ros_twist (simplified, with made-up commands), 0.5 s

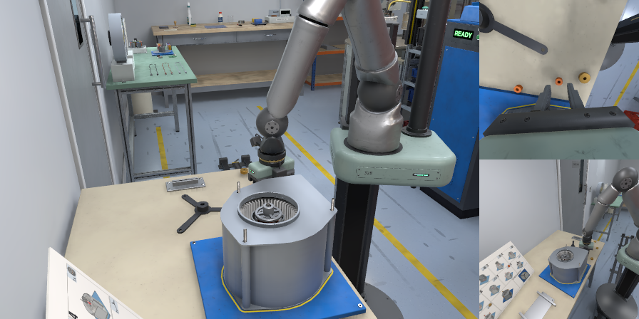R 259 -284 53, 0 0 -100, -61 79 0, 32. Base. Camera 1137 -239 586, -90 -13 -42, -13 99 -2

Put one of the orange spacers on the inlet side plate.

twist: {linear: {x: 0.001, y: 0.001, z: -0.028}, angular: {x: 0.00, y: 0.00, z: 0.00}}
gripper: {position: 0.032}
cmd_vel: {linear: {x: 0.000, y: 0.000}, angular: {z: 0.000}}
